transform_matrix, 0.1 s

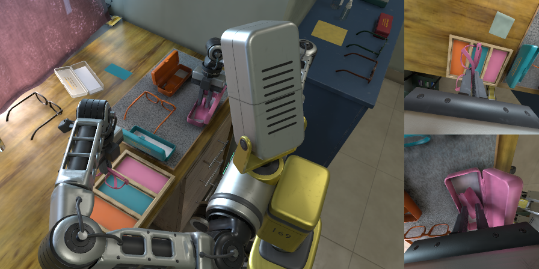R 315 -335 39, -2 26 -97, -100 -6 1, 17. L 400 120 171, 0 0 -100, -8 -100 0, 6. Base. Camera 33 500 961, 19 -59 -78, -90 -42 10
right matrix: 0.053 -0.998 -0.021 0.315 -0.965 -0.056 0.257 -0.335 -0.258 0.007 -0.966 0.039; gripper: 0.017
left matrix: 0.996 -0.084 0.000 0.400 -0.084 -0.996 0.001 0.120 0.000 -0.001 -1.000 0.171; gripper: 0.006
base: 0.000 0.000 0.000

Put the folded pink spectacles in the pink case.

right matrix: 0.054 -0.998 -0.019 0.314 -0.965 -0.057 0.256 -0.335 -0.257 0.004 -0.967 0.040
left matrix: 0.996 -0.084 0.001 0.400 -0.084 -0.996 0.001 0.120 0.000 -0.001 -1.000 0.171; gripper: 0.000
